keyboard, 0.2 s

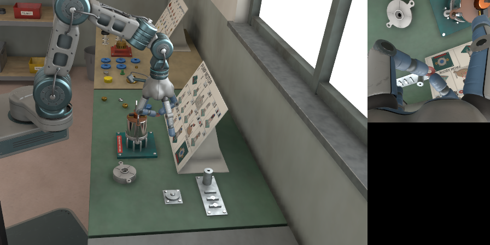R -34 719 1248, 1 100 0, 85 0 52, 10, tips 0 -14 127, 102 0 154, 0 15 127, -102 0 154. Base. Camera 919, 4 50 86, 100 -8 0

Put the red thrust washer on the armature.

> a24 r11 w39 q7 x10
